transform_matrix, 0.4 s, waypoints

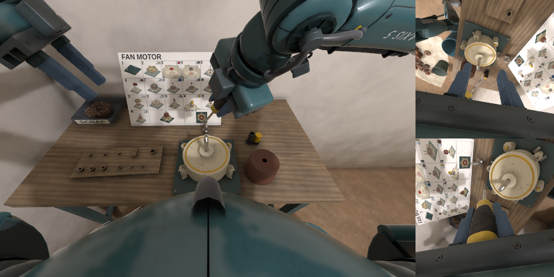R 371 -24 294, 45 27 -85, -76 -39 -52, 29. L 362 220 345, 7 -39 -92, 99 15 1, 44. Base. Head 0 50. Camera 106 0 493, 64 0 -77, 0 -100 0
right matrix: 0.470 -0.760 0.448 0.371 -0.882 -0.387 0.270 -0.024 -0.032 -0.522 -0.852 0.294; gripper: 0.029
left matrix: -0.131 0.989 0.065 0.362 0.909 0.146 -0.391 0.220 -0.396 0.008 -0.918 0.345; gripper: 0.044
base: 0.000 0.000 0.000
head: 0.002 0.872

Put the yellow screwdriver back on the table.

right matrix: 0.880 -0.375 0.290 0.387 -0.474 -0.669 0.572 -0.008 -0.021 -0.641 -0.767 0.309; gripper: 0.000
left matrix: -0.030 0.999 0.031 0.389 0.805 0.043 -0.592 0.127 -0.592 0.007 -0.806 0.372
